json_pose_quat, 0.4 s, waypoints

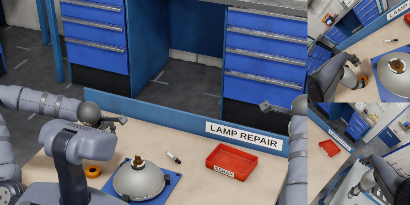R 450 -499 321, 0 0 -100, 100 0 0, 96, tips 15 -12 123, 21 106 124, 4 106 125, -13 107 122, -28 104 102. L 478 112 162, 0 1 -100, -99 -14 0, 54, tips 15 -12 124, 24 -81 125, 6 -81 126, -10 -40 66, -21 -39 59. Camera -762 -521 1251, 78 29 -56, 33 -94 -3
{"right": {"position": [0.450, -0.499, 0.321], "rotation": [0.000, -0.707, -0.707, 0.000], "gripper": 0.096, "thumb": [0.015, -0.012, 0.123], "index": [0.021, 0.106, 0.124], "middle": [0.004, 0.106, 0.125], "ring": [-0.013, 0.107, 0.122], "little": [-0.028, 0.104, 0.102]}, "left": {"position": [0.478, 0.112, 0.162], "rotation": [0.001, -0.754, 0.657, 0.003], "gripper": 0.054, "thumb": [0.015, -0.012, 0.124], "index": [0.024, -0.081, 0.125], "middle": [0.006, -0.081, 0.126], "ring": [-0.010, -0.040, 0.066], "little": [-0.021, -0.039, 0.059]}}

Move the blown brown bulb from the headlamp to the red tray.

{"right": {"position": [0.450, -0.499, 0.320]}, "left": {"position": [0.467, 0.017, 0.169], "rotation": [0.001, -0.568, 0.823, 0.001], "gripper": 0.030, "thumb": [0.015, -0.025, 0.123], "index": [0.024, -0.070, 0.125], "middle": [0.006, -0.069, 0.125], "little": [-0.021, -0.039, 0.058]}}
